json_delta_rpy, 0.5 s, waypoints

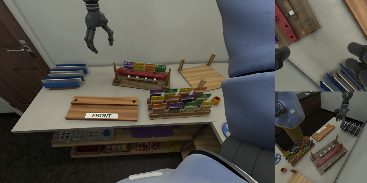R 824 -36 323, -1 0 -100, -48 87 0, 97, tips 0 -65 177, 15 55 178, -15 55 178. Base. Camera 132 -29 635, 64 -21 -74, -32 -95 0

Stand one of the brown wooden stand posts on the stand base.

{"arm": {"position": {"x": 17.8, "y": -43.9, "z": -69.3}, "rotation": {"roll": 0.1, "pitch": 0.0, "yaw": 20.6}, "grip": 0.39, "thumb": {"thumb_x": 0.0, "thumb_y": 18.1, "thumb_z": 0.0}, "index": {"index_x": 0.0, "index_y": -22.6, "index_z": 0.0}, "middle": {"middle_x": 0.0, "middle_y": -22.6, "middle_z": 0.0}}}
